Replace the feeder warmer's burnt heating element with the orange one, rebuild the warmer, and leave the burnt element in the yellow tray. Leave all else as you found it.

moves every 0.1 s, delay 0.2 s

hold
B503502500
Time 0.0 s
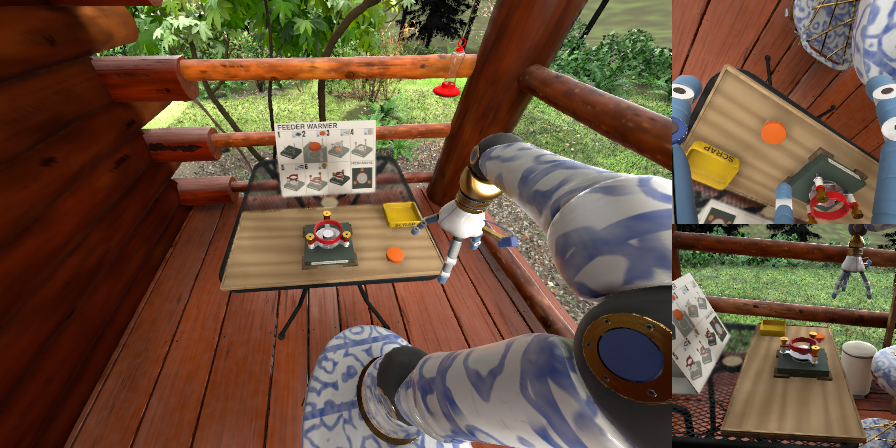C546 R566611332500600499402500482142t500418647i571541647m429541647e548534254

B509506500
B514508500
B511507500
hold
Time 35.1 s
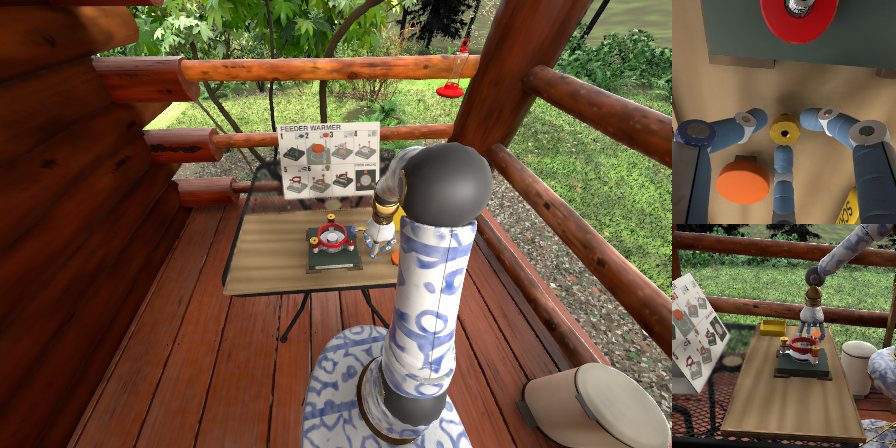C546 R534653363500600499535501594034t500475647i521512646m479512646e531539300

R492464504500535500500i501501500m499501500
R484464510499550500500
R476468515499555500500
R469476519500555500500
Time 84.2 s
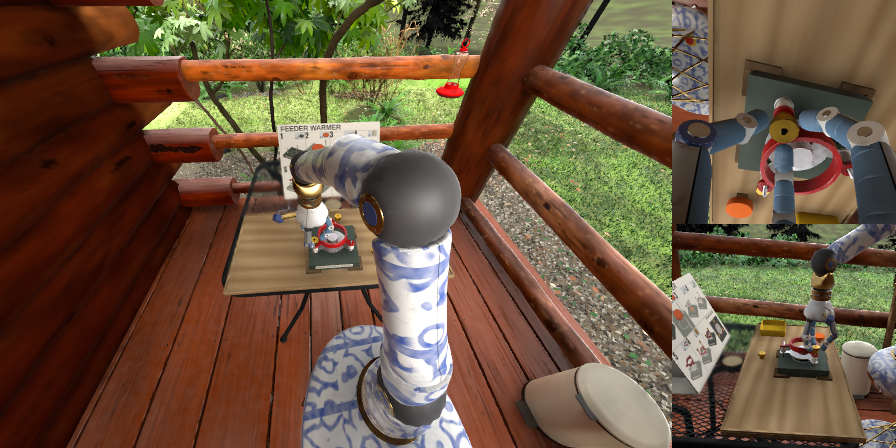C546 R484633358500600499532501595031t500476646i520512647m480512646e519537293

R501499500500561500500
R501500500500561500500
R500501499500560500500
R500502500500560500500t500502500i498498500m502499500
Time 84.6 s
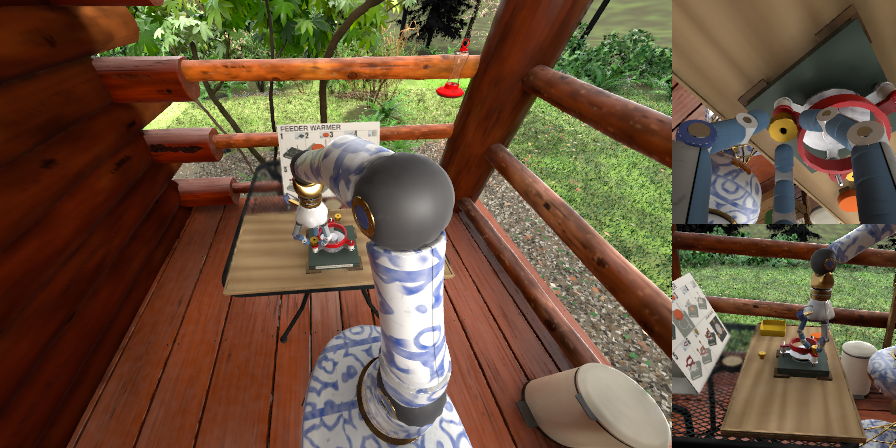C546 R484633358500600499594500534031t500476646i520512647m480512646e517537292

R500501500500560500500t500504500i496497500m504498500
R500500500500556500500t500504500
R500500500500535500500t500504500i495498500m504498500
R500500500500513500500t500502500i496498500m504498500
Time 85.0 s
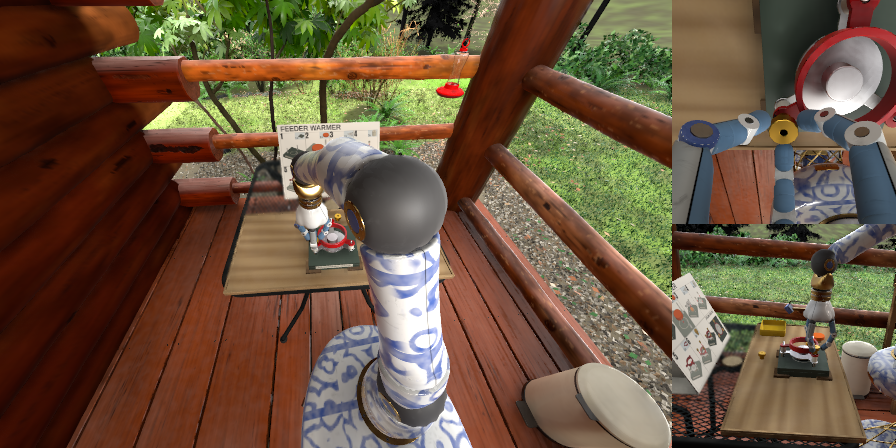C546 R484634358500600499580500440025t500479646i518510647m482511646e515537291

Rt500502499i497499499m502498499
Rt500505497i493496496m506496496
R500500500500496500500t500509496i489494494m510493494
R500500500500475500500i489494494
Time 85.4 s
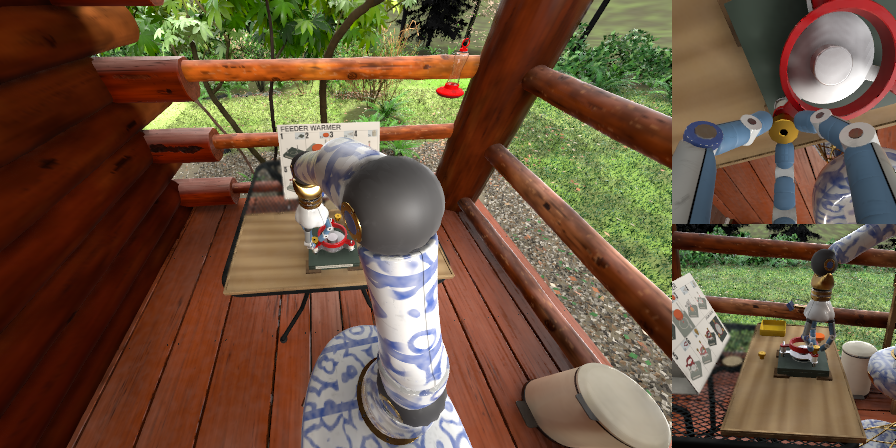C546 R484634358500600500573500431023t500480647i517509647m483510647e514537291

R500499500500452500500
R500499500500442500500m511494495
R500499500500440500500i489492494
R500499500500440500500
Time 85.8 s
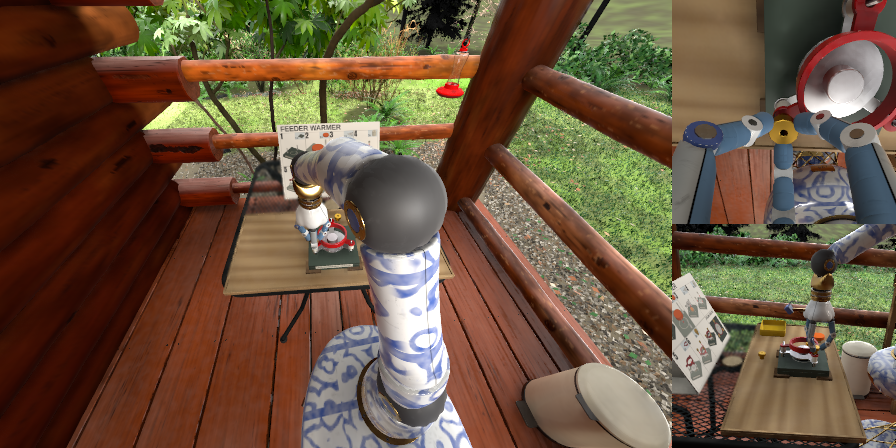C546 R484634358500600499598500482021t500481646i515509646m483509646e516537291

R500499500500440500500i490492494
R500499500501439500500
R500499500500439500500
R500499500500440500500
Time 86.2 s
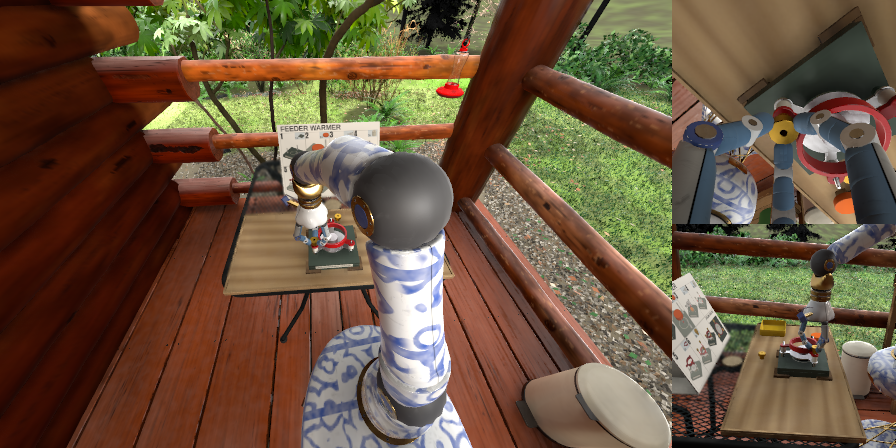C546 R484634358500600499582500557021t500481646i515509646m483509646e517538292

R500499500500440500500t500508496m512495494
R501499499500440500500
R500500499500439500500
R500499500500439500500
